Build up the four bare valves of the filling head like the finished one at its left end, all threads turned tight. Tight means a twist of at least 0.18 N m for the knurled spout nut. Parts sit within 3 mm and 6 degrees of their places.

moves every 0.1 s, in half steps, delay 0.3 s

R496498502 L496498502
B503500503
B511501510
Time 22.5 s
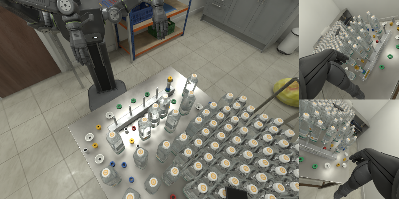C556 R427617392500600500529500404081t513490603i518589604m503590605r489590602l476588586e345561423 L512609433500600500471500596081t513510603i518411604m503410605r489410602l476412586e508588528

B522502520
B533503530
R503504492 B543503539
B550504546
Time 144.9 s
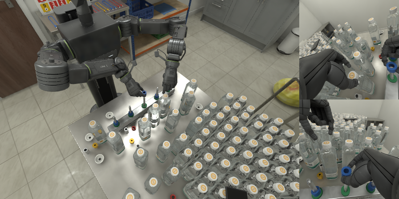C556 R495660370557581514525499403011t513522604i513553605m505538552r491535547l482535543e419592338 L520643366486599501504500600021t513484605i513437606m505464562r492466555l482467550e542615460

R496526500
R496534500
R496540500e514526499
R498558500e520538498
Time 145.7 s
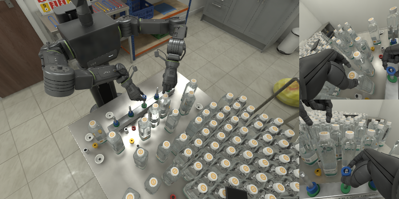C556 R496669370557581514525499403011t513522604i513553605m505538552r491535547l482535543e422599337 L520643366486599501504500600021t513484605i513437606m505464562r492466555l482467550e542615460

R496550500e495564488
R498524500500500500500e496538494
hold
hold
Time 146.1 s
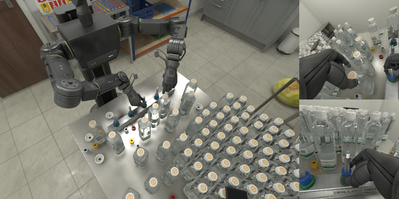C556 R496684369557581514525500403011t512522605i513553605m505538552r491535547l482535543e424613335 L520643366486599501504500600021t513484605i513437606m505464562r492466555l482467550e542615460

hold
Rt503516495r500501500
hold
R498500500t501508498i501492498
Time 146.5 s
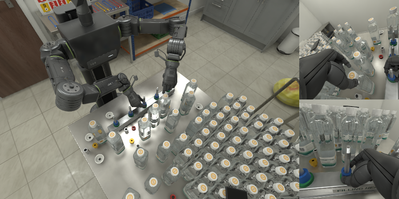C556 R496686370557581514525500403011t512522605i513553605m505538552r491535547l482535543e424618334 L520643366486599501504500600021t513484605i513437606m505464562r492466555l482467550e542615460

R498502500t499500500i500499500r500499500
Rt499499500i500501500
Rt499499500i500502500
R498482500500500502500t500498500i500502500
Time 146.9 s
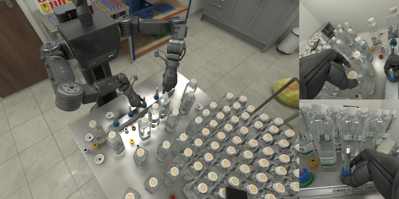C556 R496686369557581514525500403012t513521604i513553606m505538552r491536547l482535543e423618334 L520643366486599501504500600021t513484605i513437606m505464562r492466555l482467550e542615460

R498450500498498504500t500498500i500503500
R492410495495494508500t500495500i500506500m500500501r500500501l500500501e480426498
R481380488491488515500t500492500i500510500m500499504l501498502e462388499
R466370473488484523500t500495500m500498506r500499505l500498504e440354505
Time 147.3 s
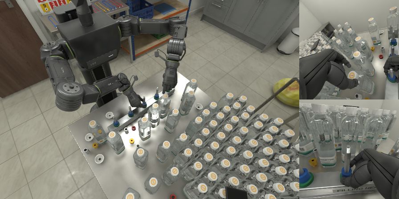C556 R496686369556581514525500403015t513519605i513556606m505538552r492535547l482535542e423618334 L520643366486599501504500600021t513484605i513437606m505464562r492466555l482467550e542615460

R446376456484480529500m500499506r500499504l500499503e414354505
R427392442483478532500m500500505r500499506l500500502e390374503
R412410431481476536500m500500504l501500504
R403426422479474536500r500501503
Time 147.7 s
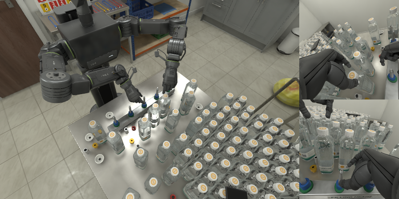C556 R492668367548587513531497405026t512513605i513565606m505536557r492534550l482533545e418603334 L520643366486599501504500600021t513484605i513437606m505464562r492466555l482467550e542615460

R401440418479474538500r500500502
R399450416479472540500l500500501
R397454416479474540500
R395456414479474538500
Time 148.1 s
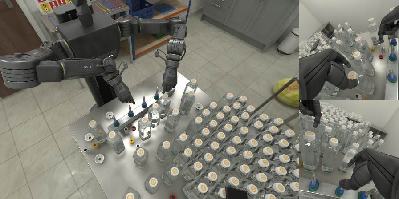C556 R478654355529595508544494410026t513512605i513566606m505536562r492534555l482533549e400585334 L520643366486599501504500600021t513484605i513437606m505464562r492466555l482467550e542615460

R393458415479474538500
R392460413481476536500
R390466413483478532500e387530515
R401480420486482527500e403536514
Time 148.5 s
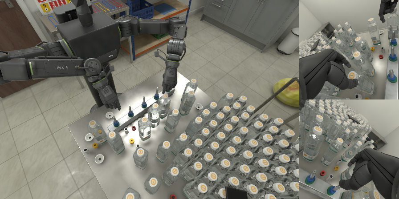C556 R461646341508600500558495419026t513512605i513566606m505536562r492534556l482533550e378582334 L520643366486599501504500600021t513484605i513437606m505464562r492466555l482467550e542615460

R418502437488488521500e427538510
R444516458491492515500e456532504
R470516478
hold
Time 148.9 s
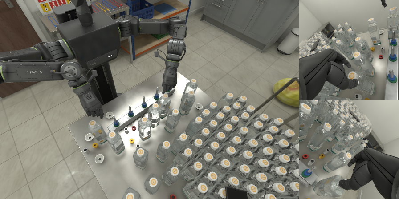C556 R444641327492599491568499427026t513512605i513566606m505536562r492534556l482533550e359586337 L520643366486599501504500600021t513484605i513437606m505464562r492466555l482467550e542615460

R496502498
hold
hold
hold
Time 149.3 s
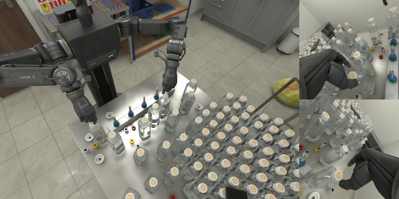C556 R439644323488598488570500428026t513512605i513566606m505536562r492534556l482533550e353590337 L520643365486599501504500600021t513484605i513437606m505464562r492466555l482467550e542615460

hold
hold
R500498504
hold
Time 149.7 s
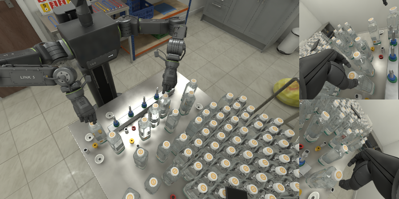C556 R439644323487598488570500428026t513512605i513566606m505536562r492534556l482533550e353590337 L520643366486599501504500600021t513484605i513437606m505464562r492466555l482467550e542615460

hold
hold
hold
R498518500
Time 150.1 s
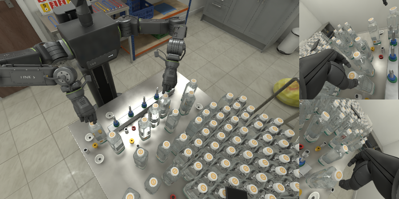C556 R439643323487598488570500428026t513512605i513566606m505536562r492534556l482533550e353590337 L520643366486599501504500600021t513484605i513437606m505464562r492466555l482467550e542615460

R496536498
R494550499
R494550499
R496542498e501528488
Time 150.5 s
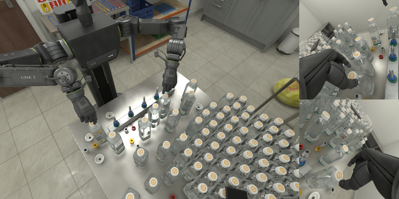C556 R439645323487598488570500428026t513512605i513566606m505536562r492534556l482533550e353590337 L520643366486599501504500600021t513484605i513437606m505464562r492466555l482467550e542615460

R496532498t500503500i500496500e503526490
R498520500t500505500i500494500e499524490
R498512500t500505500i500494500e498512494
Rt500505500i500493500
